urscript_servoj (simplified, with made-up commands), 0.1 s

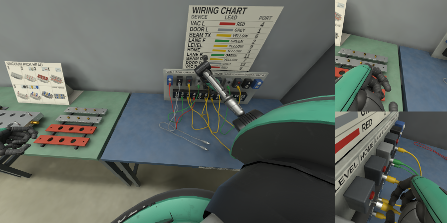R joints 30 42 -8 80 1 -104 121, 494 -566 172, 38 -17 -91, -56 -82 -8, 2, tips 17 34 107, 20 57 109, 6 45 63, -10 43 55, -22 42 51. L joints 28 67 -29 87 121 -59 -3, 481 289 224, -22 -73 -65, -97 24 5, 11, tips 18 -28 106, 17 -65 108, 6 -43 74, -10 -40 66, -21 -39 60. Torso joints 385. Base. Head -28 45. Camera 79 -38 596, 61 -33 -72, -47 -88 1
right: servoj([0.5228, 0.7247, -0.1316, 1.3904, 0.0197, -1.8104, 2.1176])
right: rq_move(250)
right: set_thumb([0.017, 0.034, 0.107])
right: set_index([0.020, 0.057, 0.109])
right: set_middle([0.006, 0.045, 0.063])
right: set_ring([-0.010, 0.043, 0.055])
right: set_little([-0.022, 0.042, 0.051])
left: servoj([0.4947, 1.1779, -0.5135, 1.5247, 2.1083, -1.0231, -0.0443])
left: rq_move(225)
left: set_thumb([0.018, -0.028, 0.106])
left: set_index([0.017, -0.065, 0.108])
left: set_middle([0.006, -0.043, 0.074])
left: set_ring([-0.010, -0.040, 0.066])
left: set_little([-0.021, -0.039, 0.060])
set_torso([0.385])
set_base([0.000, 0.000, 0.0000])
set_head([-0.4869, 0.7841])

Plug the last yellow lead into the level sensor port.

right: servoj([0.5437, 0.7198, -0.1404, 1.3625, 0.0145, -1.7990, 2.1123])
right: rq_move(255)
right: set_thumb([0.019, 0.045, 0.101])
right: set_index([0.021, 0.046, 0.102])
right: set_ring([-0.011, 0.043, 0.056])
left: rq_move(223)
left: set_thumb([0.018, -0.027, 0.107])
left: set_ring([-0.010, -0.040, 0.065])
set_base([0.000, 0.000, 0.0001])
set_head([-0.4841, 0.7842])
